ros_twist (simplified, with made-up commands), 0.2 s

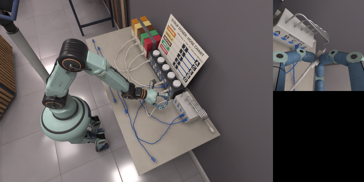R 582 -263 245, 82 -44 -36, -25 -84 48, 10, tips 0 -15 133, 8 5 131, -12 9 133. Base. Camera 246 -564 1086, 20 45 -87, 91 -40 -1

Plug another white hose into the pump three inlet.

twist: {linear: {x: -0.002, y: 0.178, z: -0.089}, angular: {x: -0.03, y: -0.04, z: 0.72}}
gripper: {position: 0.000}
thumb: {thumb_x: 0.000, thumb_y: 0.000, thumb_z: 0.000}
index: {index_x: -0.003, index_y: -0.003, index_z: -0.007}
middle: {middle_x: 0.005, middle_y: -0.005, middle_z: -0.003}
cmd_vel: {linear: {x: 0.000, y: 0.000}, angular: {z: 0.00}}
